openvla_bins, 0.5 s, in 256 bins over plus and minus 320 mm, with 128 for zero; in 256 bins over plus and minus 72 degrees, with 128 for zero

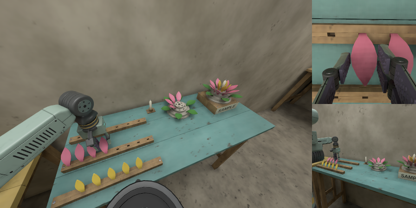R -250 183 490, 0 76 65, -93 23 -27, 40. Base. Camera 1349, 0 -76 -65

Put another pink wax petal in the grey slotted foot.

128 124 124 128 128 128 77 128 128 128
